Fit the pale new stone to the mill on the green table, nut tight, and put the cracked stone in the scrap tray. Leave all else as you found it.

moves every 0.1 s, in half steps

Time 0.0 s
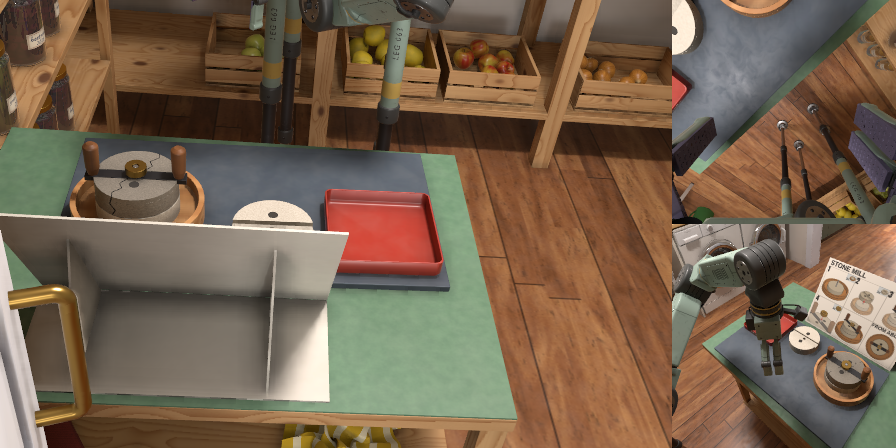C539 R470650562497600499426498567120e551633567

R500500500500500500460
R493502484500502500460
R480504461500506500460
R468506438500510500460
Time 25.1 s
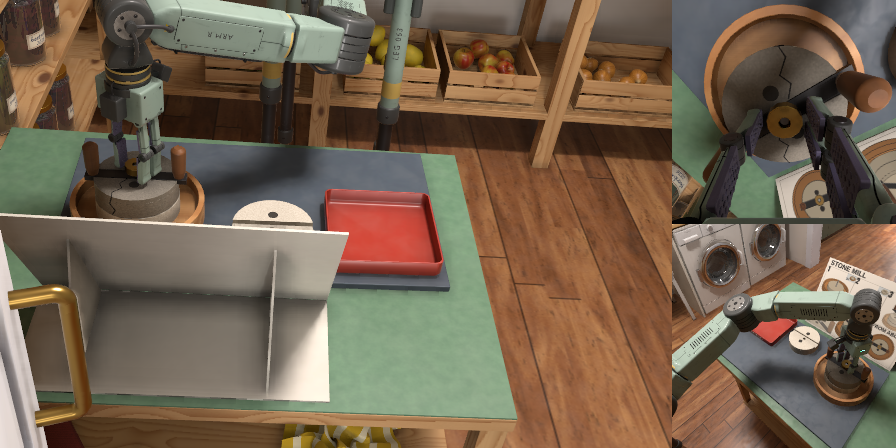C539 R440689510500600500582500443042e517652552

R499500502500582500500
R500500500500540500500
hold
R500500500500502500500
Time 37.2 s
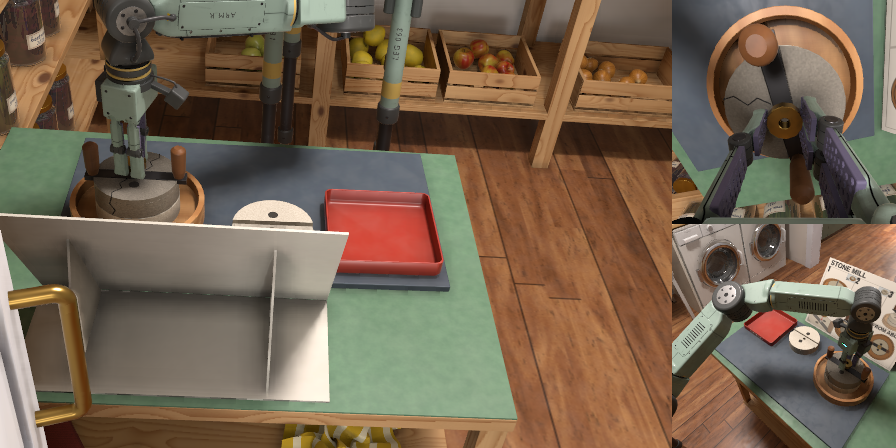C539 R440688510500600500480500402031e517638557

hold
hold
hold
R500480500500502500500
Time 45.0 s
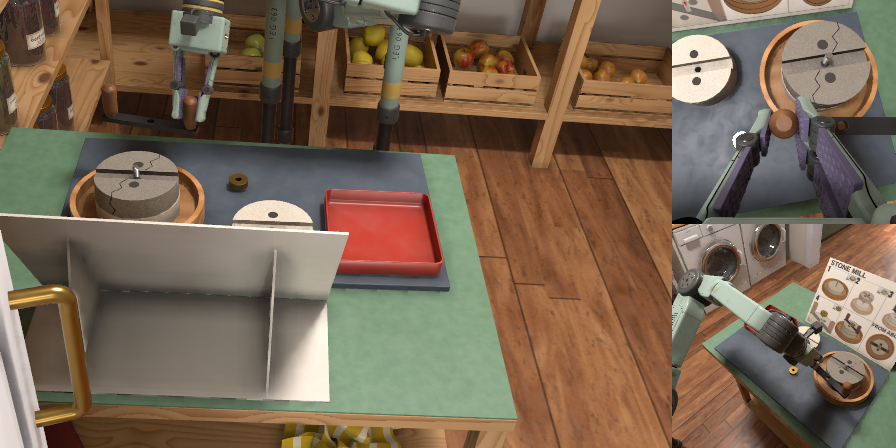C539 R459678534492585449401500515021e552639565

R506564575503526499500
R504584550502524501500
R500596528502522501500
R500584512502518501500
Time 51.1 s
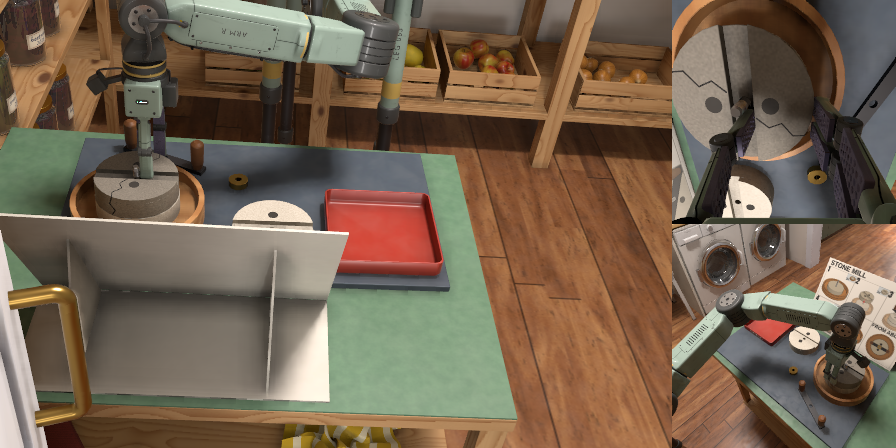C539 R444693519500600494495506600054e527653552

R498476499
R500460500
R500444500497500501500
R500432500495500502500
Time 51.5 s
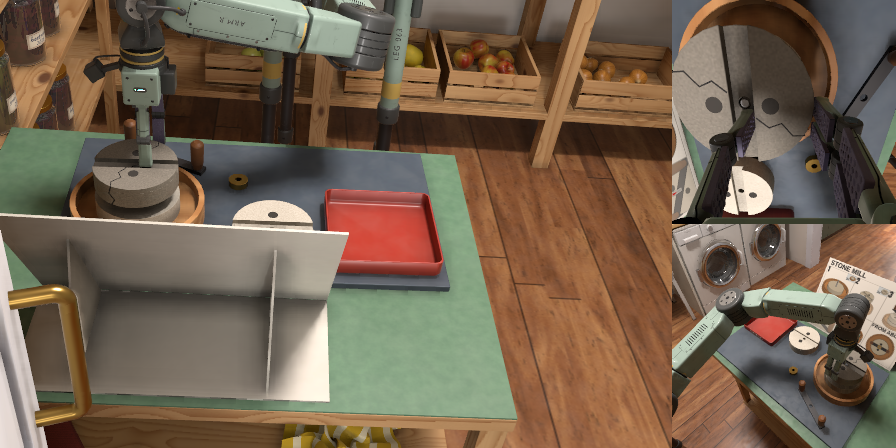C539 R444686519501600497495504600054e525650553

R502430501
R511438501
R539458499
R570474498
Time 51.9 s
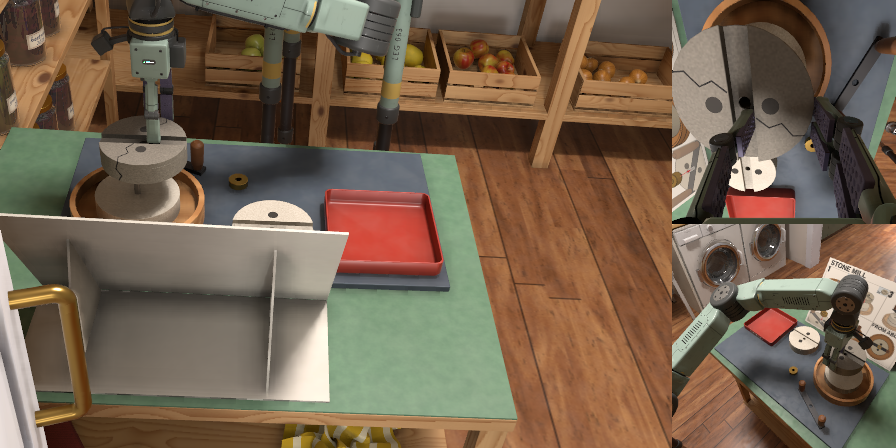C539 R450676519501600495495505600054e526644555

R593486497
R603492496e594488528
R609496497e597486536
R608496499e591496537
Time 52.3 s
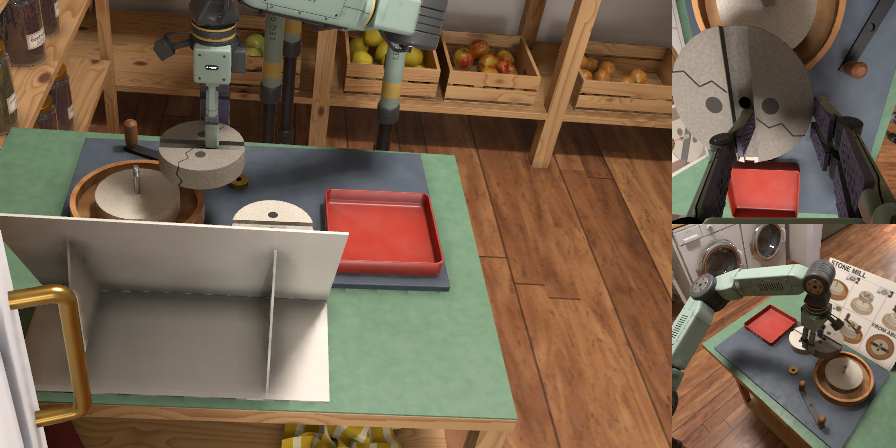C539 R473676518500600495495505600054e546643560

R608494499e584504538
R607494498
R608494496e576496549
R608494496e572482559
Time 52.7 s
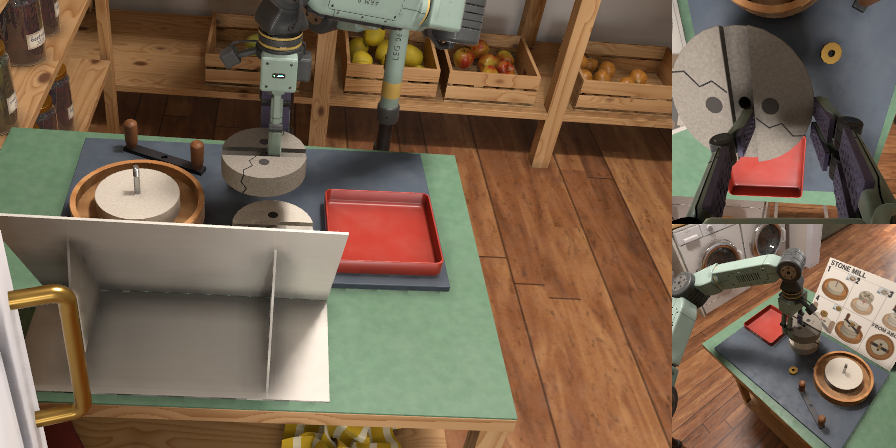C539 R496676517500600495495505600054e564645569

R609494497e569492557
R607494498e561508550
R607498498e556516547
R609500497e554512551
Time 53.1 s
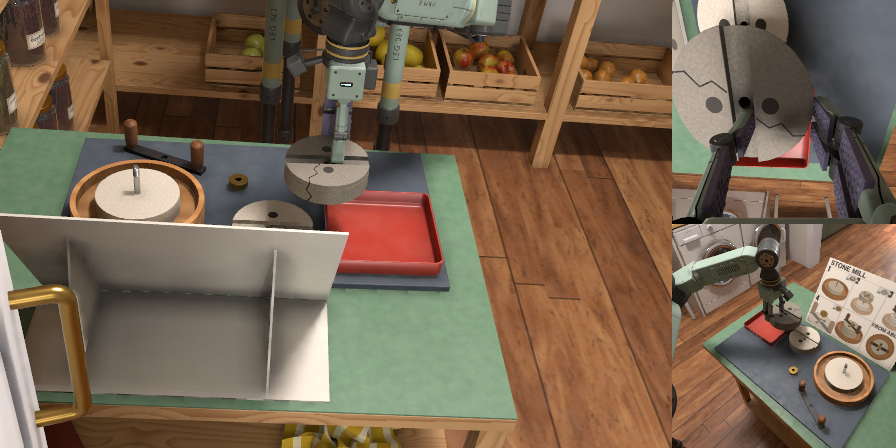C539 R521677517500600495495505600054e578646580

R604512499e549496560
R595528498e544500557
R573546497e537520541
R549556498e529532526
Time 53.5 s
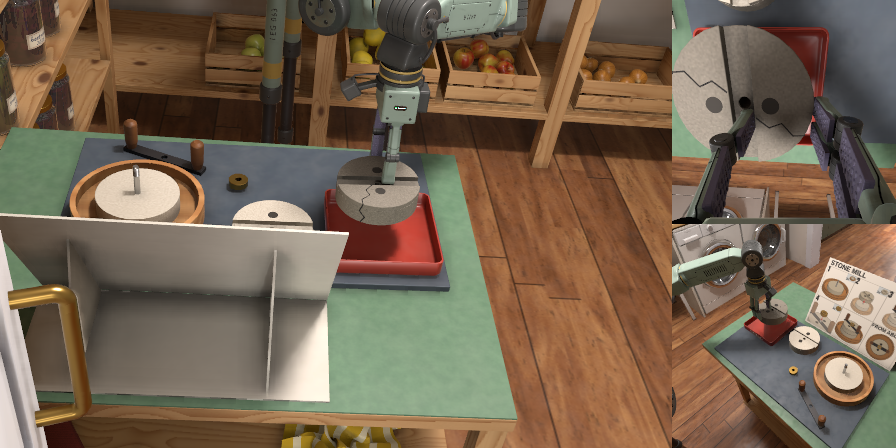C539 R539687516500600495495505600054e587648591

R522548501e518528513
R506532501e511518509
R502512501e506508506
R500498500e502502501
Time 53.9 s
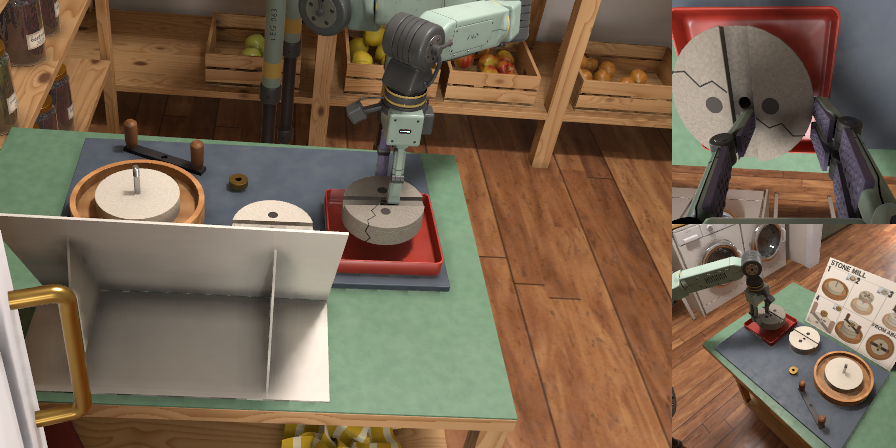C539 R541694516501600496495504600054e590653592

Re503498504
hold
R499494502496500503500
R501510498493500505500
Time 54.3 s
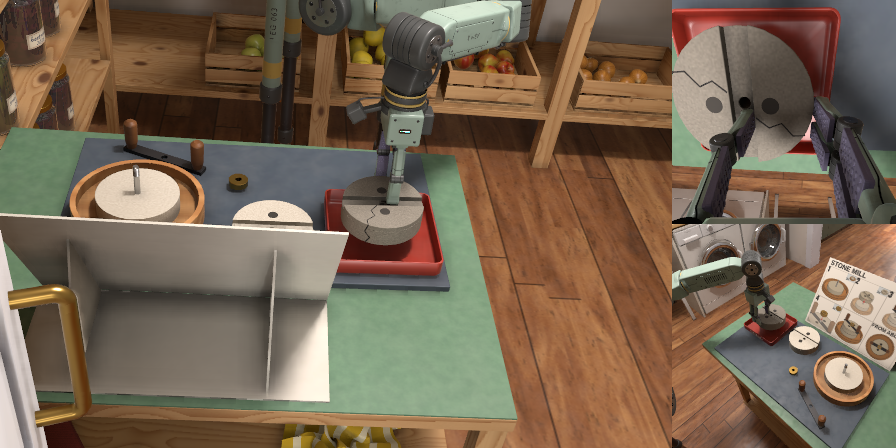C539 R541695516500600495495505600054e590653592

R502526497492500507500
R501532498
R498528499496500503500
R498520499
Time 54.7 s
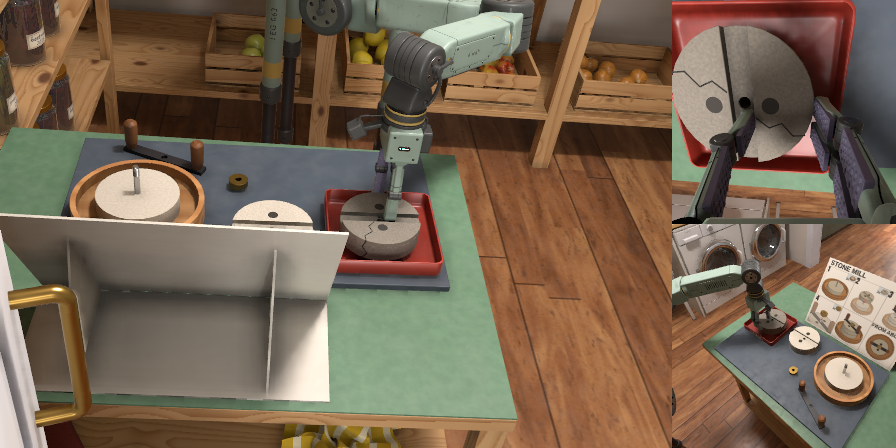C539 R541702515498600493495507600054e592658594

R502512501
R501504503
hold
hold
hold
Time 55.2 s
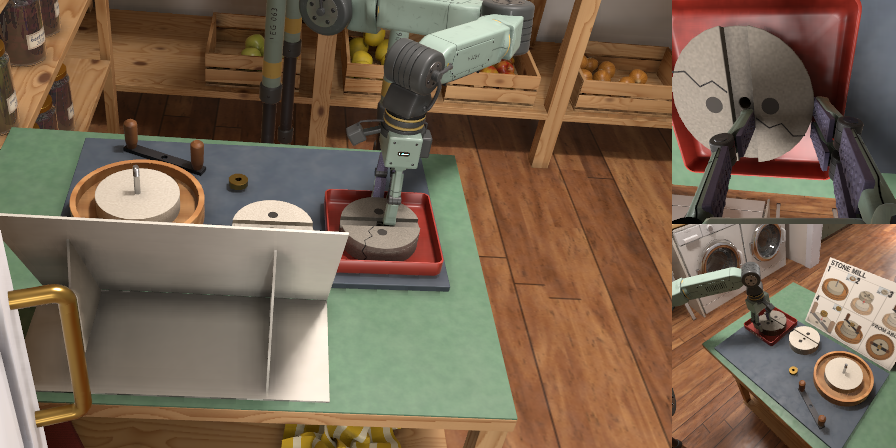C539 R541705515497600493495507600054e593659594

R500502500500500500515
R500502500500500500508
hold
hold
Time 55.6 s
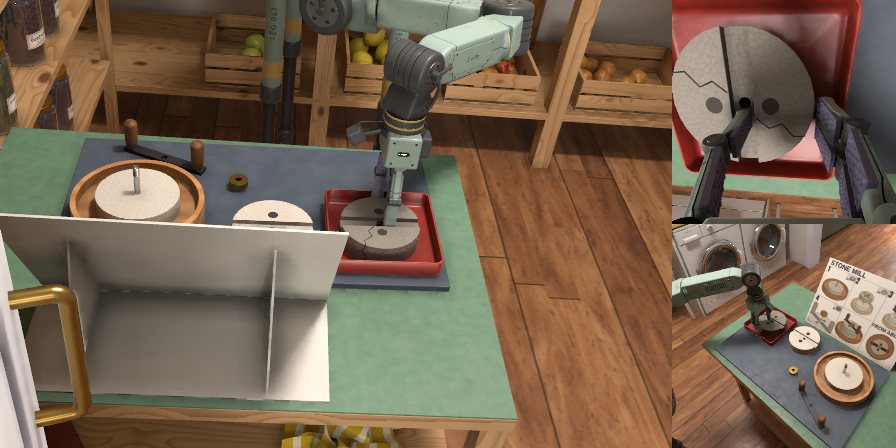C539 R541705515497600493495507600062e593660594

R500488500
R500468500
R485450498
R462438495501500498500
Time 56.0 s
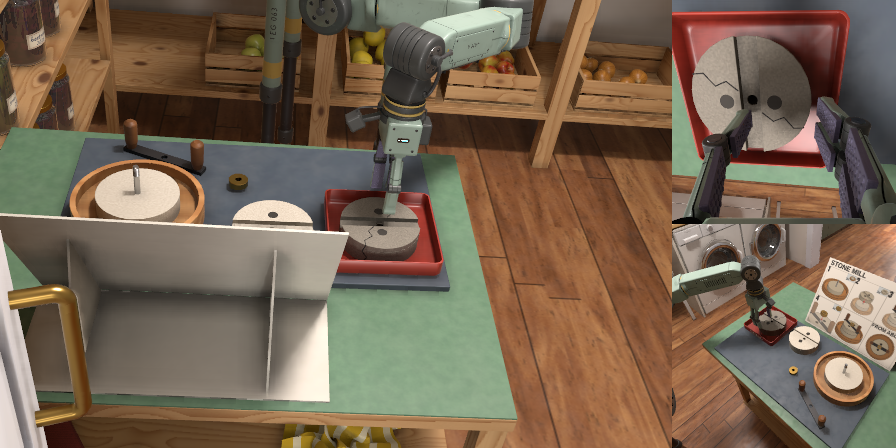C539 R539697515497600493495507600062e592656593

R434446491
R414472486501500498500
R400490483501500498500
R396498485501500498500
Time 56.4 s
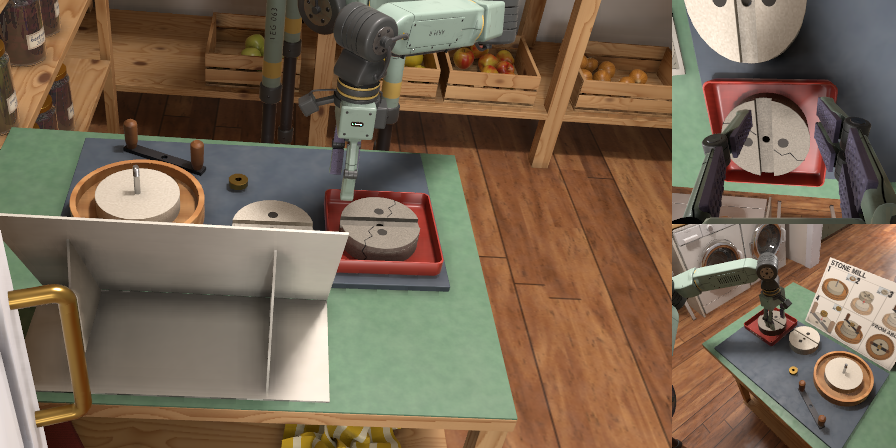C539 R519691512499600494495506600062e582650582

R398504486
R402510486500500500500
R416520487500500500500
R448532491501500498500
